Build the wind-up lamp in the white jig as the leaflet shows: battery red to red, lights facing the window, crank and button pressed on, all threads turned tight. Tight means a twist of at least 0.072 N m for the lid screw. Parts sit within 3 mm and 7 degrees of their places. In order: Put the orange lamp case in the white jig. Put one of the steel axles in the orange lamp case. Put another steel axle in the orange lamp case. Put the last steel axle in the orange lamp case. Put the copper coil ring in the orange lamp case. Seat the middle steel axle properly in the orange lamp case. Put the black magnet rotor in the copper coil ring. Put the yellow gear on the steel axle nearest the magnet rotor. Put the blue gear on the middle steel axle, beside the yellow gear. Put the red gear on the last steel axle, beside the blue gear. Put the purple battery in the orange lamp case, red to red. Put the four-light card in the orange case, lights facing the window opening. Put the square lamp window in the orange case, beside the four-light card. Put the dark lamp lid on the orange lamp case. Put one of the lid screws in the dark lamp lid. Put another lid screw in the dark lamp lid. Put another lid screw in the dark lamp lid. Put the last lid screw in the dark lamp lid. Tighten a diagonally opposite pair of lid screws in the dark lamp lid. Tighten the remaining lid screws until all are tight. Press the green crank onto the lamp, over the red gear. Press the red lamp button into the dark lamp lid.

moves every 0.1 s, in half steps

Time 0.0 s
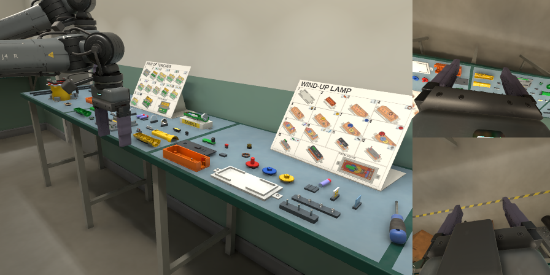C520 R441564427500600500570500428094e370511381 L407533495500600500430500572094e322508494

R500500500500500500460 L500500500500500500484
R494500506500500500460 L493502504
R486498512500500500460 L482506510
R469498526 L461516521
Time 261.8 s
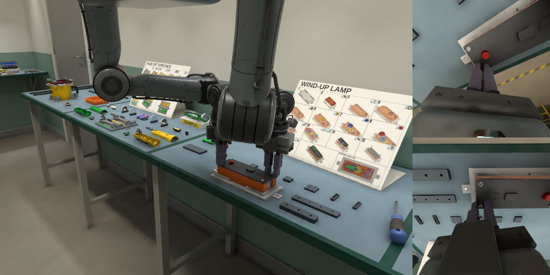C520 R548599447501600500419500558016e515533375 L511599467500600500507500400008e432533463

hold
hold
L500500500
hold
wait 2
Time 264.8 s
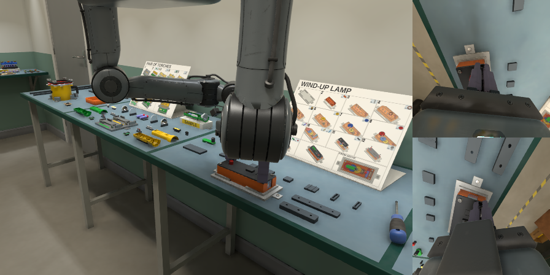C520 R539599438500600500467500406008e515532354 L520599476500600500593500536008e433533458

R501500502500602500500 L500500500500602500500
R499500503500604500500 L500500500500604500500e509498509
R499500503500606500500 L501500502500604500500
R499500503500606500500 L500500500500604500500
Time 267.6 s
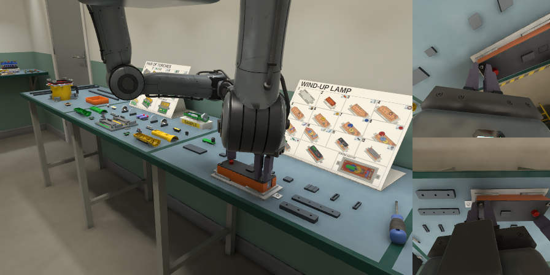C520 R539597438500600500419500558016e516533363 L520596476500600500508500400016e442533462

R521478471500466500540 L488484541500460500500
R536472453500450500540e522490436 L481490570500440500500
R547466436500438500540 L477496592500426500500
R554464428500432500536 L473502601500420500500
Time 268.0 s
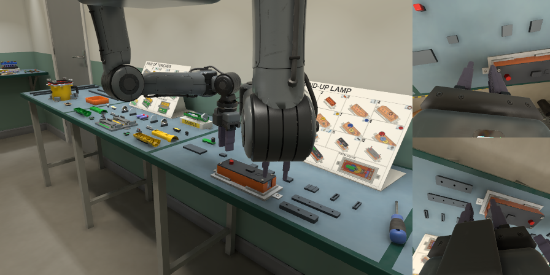C520 R547591428500600500403500526048e522531350 L516594490500600499549499413036e441533458

R554466428500432500500 L472504604503418501500
R547472436500434500500 L472504604503418501500
R540478444500434500500 L473504601502420499500
R529486461500444500500 L473506601502420499500
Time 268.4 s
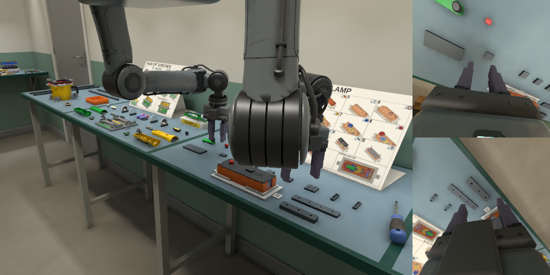C520 R557584414500600501403500474070e515528340 L510595513500600499591500459036e441533464

R517494477500460500500 L472508604500418500500
R508498493500478500500 L472508604500420500500
R502500499 L473510601503420501500
L475512593503420501500
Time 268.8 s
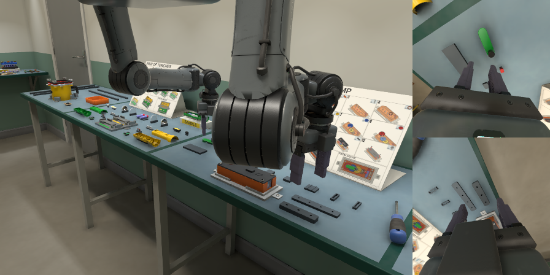C520 R560583411499600501410500456070e512527340 L504597533500600499599500513036e443531473

L479512579502422499500
L486510553500434500500
L493508529501452502500
L497506511501476502500
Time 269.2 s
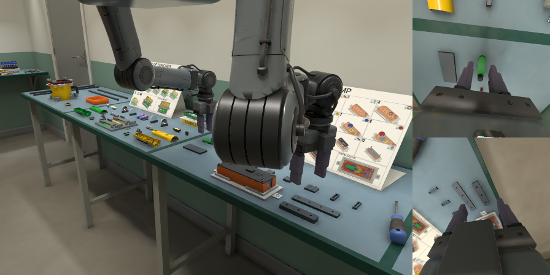C520 R560583411500600501410500456070e512527339 L500599549500600500575500566036e445529480

hold
L500500500502500499500
L500500500
L500500500500500500500
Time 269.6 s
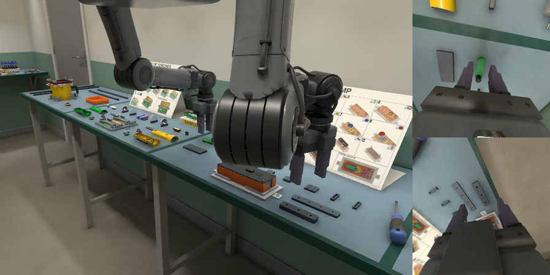C520 R560583411500600500410500456070e512527339 L500600549500600500573500568036e445530480

hold
hold
hold
L500510500500498500500
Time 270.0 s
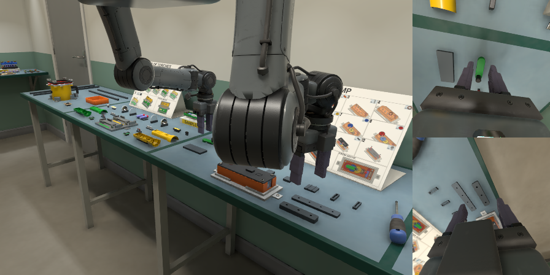C520 R560583411500600500410500456070e512527339 L500600549500600500573500568036e445529480

L502520499500496500500
L502538499
L500548500
L500538500
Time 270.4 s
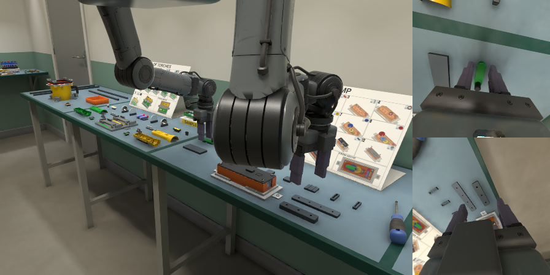C520 R560583411500600500410500456070e512527339 L500608549500600500572500570036e445529482

L500520500
L500508500
hold
hold
L500500500500500500464
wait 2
